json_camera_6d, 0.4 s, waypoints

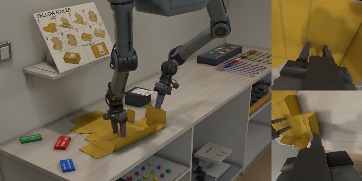R 117 83 2266, -28 96 4, 64 15 75, 0. L -82 209 2152, 8 90 43, 72 24 -65, 46. Base. Camera 969, -1 -94 -35
{"right": {"position": [0.117, 0.083, 2.266], "rotation": [-0.717, -0.240, 0.655, 0.638, 0.153, 0.754], "gripper": 0.000}, "left": {"position": [-0.082, 0.209, 2.152], "rotation": [0.693, -0.358, 0.625, 0.716, 0.244, -0.654], "gripper": 0.046}, "base": [0.000, 0.000, 0.000]}

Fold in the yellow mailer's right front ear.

{"right": {"position": [0.118, 0.061, 2.259], "rotation": [-0.716, -0.239, 0.656, 0.685, -0.061, 0.726], "gripper": 0.000}, "left": {"position": [-0.079, 0.195, 2.130], "rotation": [0.693, -0.365, 0.622, 0.716, 0.245, -0.654], "gripper": 0.080}, "base": [0.000, 0.000, 0.000]}
